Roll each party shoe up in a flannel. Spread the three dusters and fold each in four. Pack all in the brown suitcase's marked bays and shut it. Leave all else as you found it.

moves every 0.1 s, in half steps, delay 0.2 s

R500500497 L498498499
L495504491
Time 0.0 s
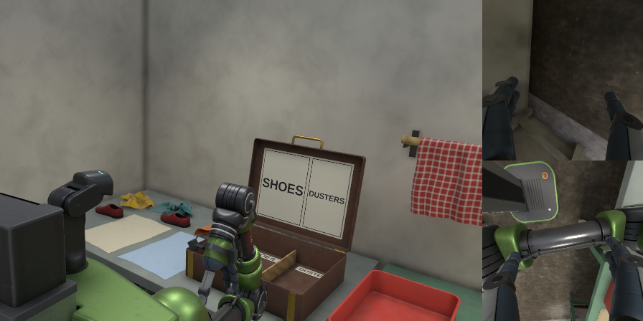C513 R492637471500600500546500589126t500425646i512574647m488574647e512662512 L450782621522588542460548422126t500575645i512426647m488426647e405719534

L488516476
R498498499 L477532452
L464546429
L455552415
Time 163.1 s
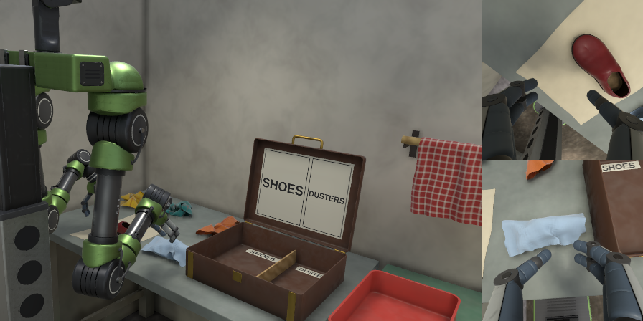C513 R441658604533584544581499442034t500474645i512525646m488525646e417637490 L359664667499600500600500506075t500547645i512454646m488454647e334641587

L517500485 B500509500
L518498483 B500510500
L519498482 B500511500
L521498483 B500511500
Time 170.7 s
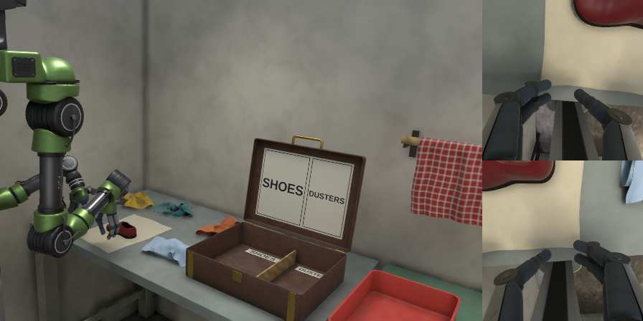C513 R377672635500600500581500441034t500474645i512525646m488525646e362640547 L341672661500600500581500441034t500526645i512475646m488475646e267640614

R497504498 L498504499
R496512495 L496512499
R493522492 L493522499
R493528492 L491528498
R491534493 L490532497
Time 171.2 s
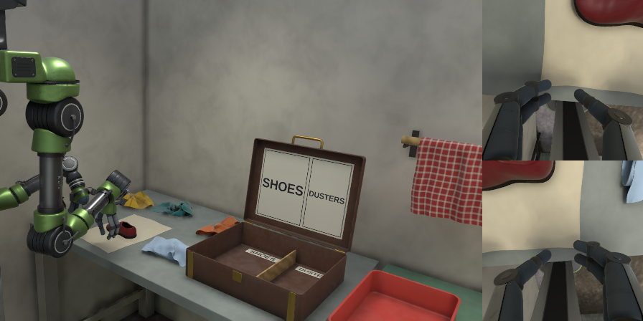C513 R377673635500600500581500442034t500474645i512525646m488525646e361640547 L341673661500600500581500441034t500526645i512475646m488475646e268640614

R492534494 L490534497
R492534494498500499500 L488534499
R493534492 L490534500
R493530492 L491528498
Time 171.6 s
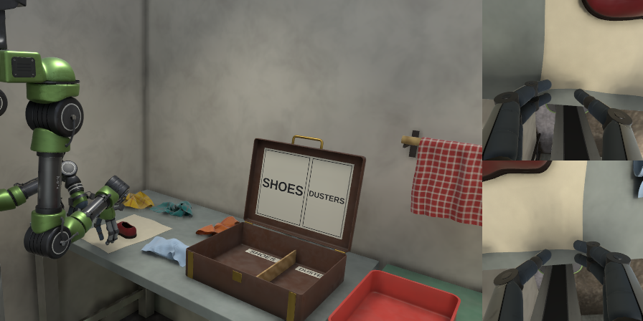C513 R376679634500600500581500441034t500474645i512525646m488525646e361640544 L340678661500600500581500441034t500526645i512475646m488475646e266640612

R495522494 L494522498
hold
R497504498
R498500499
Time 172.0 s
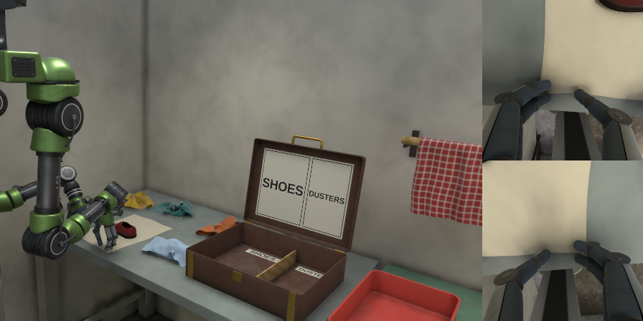C513 R375684633500600499581499441034t500474645i512525646m488525646e360640543 L338684661500600500581500441034t500526645i512475646m488475646e265639610

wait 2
L498500499
R498502499 L498504499
R498504499 L498506499
R498506499 L500506500
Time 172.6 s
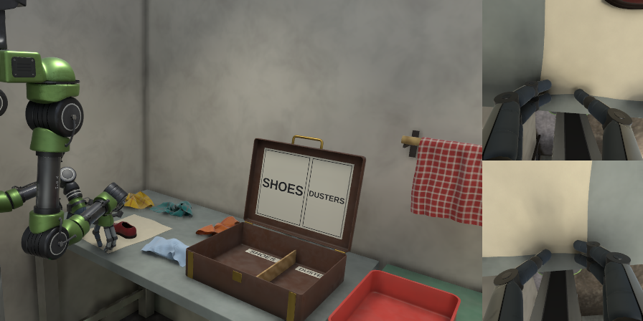C513 R374685633500600499581499441034t500474645i512525646m488525646e360640542 L338685661500600500581500441034t500526645i512475646m488475646e265639610

R500506500 L498506499
R500508500 L498508499
hold
L500506500500500500500i500500501m500499501
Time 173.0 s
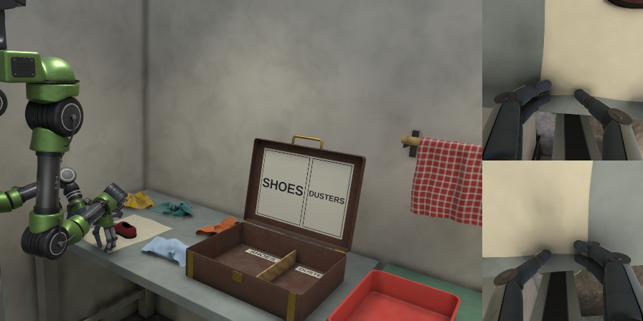C513 R374685633500600500581499441034t500474645i512525646m488525646e360639542 L338685661500600500581500441034t500526645i512475646m488476646e265639610

R500506497i500501501 Lt500499501
R500504497m500500501
hold
L498506499
Lm500499501
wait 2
R497506500t500505500i500496500m500495500 Lt500494499i500505500m500505500
R496504502 L502506497
R495504504m500495500 L504506495i500505500m500505500
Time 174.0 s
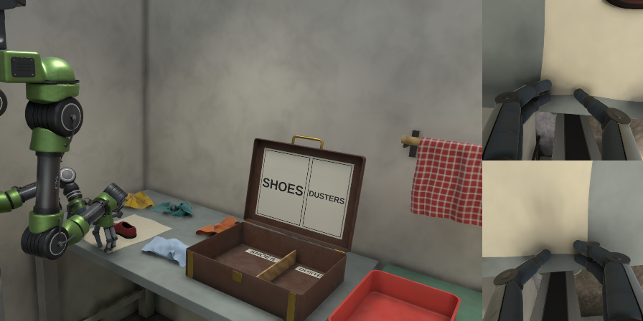C513 R374685633501600500581499441034t500474645i512524646m488525647e360639542 L338685661500600500581500441034t500526646i512475647m488475647e264639610

R495506504t500505500i500496500m500495500 L505504494t500494500i500505500m500505500
R493506502t500505500i500496500m500495500 L505504494i500505500m500505500
R493504502t500505500 L505506494t500495500i500505500m500505500
R493504502t500505500i500496500m500496500 L505506494t500494500i500505500m500505500
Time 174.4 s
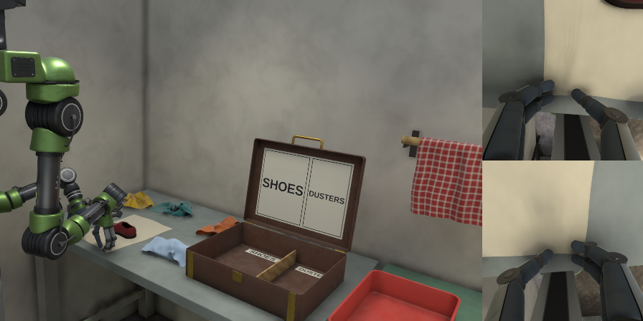C513 R374685634500600500581499441025t500478645i512521646m488520646e360640542 L339685661500600500581500442024t500522645i512480646m488480646e264639610

R493506502t500505500m500496500 L505506494t500494500i500505500m500505500
R493506502t500505500i500496501m500496500 L505506494t500494500i500505500m500505500
R493504502t500505500m500496500 L504506495t500494500i500505500m500505500
R493506502t500505500i500496500m500496500 L504506495t500494500i500505500m500505500
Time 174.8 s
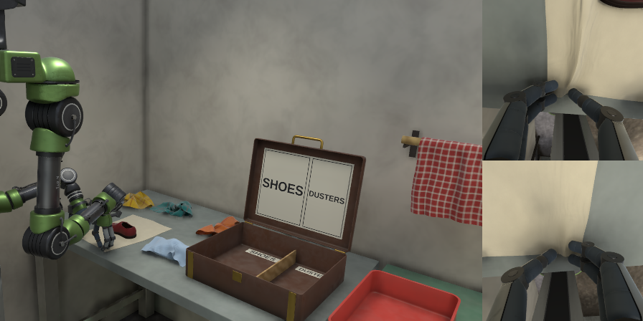C513 R373685634500600500581500441015t500483646i512517646m488515646e361640543 L340685660500600500581500441014t500516646i512485646m488485646e264639611

R493506502t500505500i500495500m500496500 L504506495t500494500i500505500m500505500
Rt500505500m500496500 L504506495t500498499i500505500m500505500
R497506500t500505500i500496500m500496500 L502506497i500505500m500505500
Rt500505500i500496501m500496501 Li500506500m500506500
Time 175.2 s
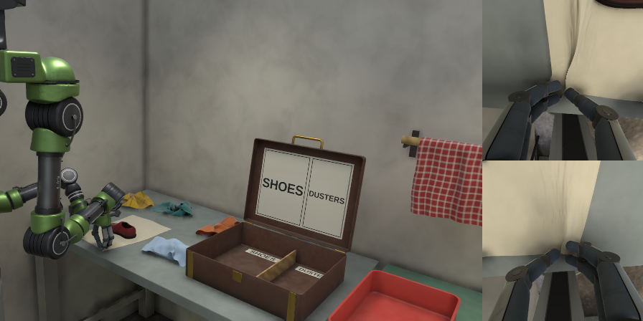C513 R372685635500600500581500441006t500488646i512513646m488510646e361640543 L341685659500600500581500441005t500511646i512490647m488489647e264639611

Rt500506500i500496501m500496501 Li500506500m500506500
Rt500506500i500496501m500495500 Lt500499500i500506500m500506500
R500506497t500506499i500495500m500493499 Li500506499m500506499
Rt500502499i500494499 Lt500494498i500505498m500505498
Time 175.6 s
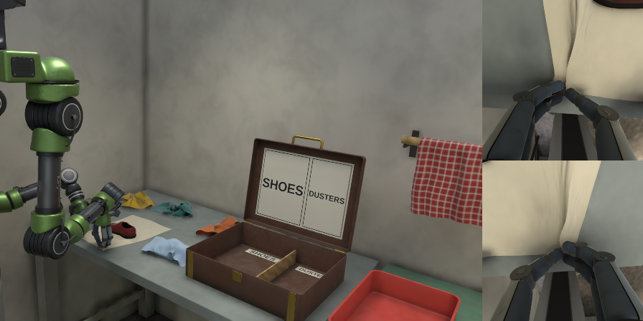C513 R371685636500600500581500441000t500492646i512508647m488507647e361640543 L341685659500600500581500442002t500513646i512494647m488494647e264639611

Rt500506497i500495498m500496498 Lt500488495i500508496m500508496
Rt500511494i500492496m500493496 Lt500483493i500511494m500511494
Rt500516492i500489495m500490495 Lt500484493
R500506497t500516492i500488495m500490495
hold
